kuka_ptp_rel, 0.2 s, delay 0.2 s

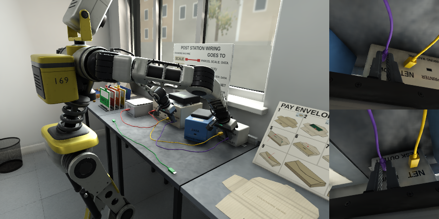R joints 82 49 -115 69 -106 34 -139, 597 -382 816, 49 -5 -87, 10 99 0, 10. L joints 81 2 -116 73 -126 55 -95, 541 -34 817, 50 -5 -86, 10 99 0, 10. Torso joints 428. Base. Camera -262 -821 1248, 65 70 -31, 74 -68 2

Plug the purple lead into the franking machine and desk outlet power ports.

R: PTP_REL {A1 -0.25, A2 -0.78, A3 0.38, A4 -1.47, A5 1.10, A6 0.10, A7 -1.27}
R: GRIP(0.0)
L: PTP_REL {A1 -0.19, A2 -0.30, A3 0.11, A4 -1.30, A5 0.52, A6 -0.47, A7 -1.02}
L: GRIP(0.0)
